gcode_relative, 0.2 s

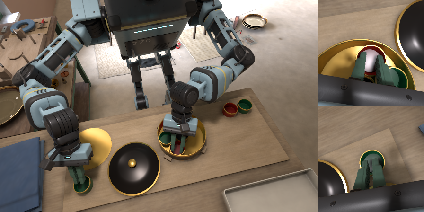R 668 -377 69, 52 -11 -85, -20 -98 0, 8. L 642 -35 43, 48 -24 -84, -46 -89 -1, 20. Camera 874 -129 671, -56 10 -82, 25 97 -5

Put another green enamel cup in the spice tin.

T1 G91 G1 X0.5 Y-0.1 Z-1.5 A0.0 B0.0 C0.0 S9.2
T2 G91 G1 X0.0 Y0.0 Z4.4
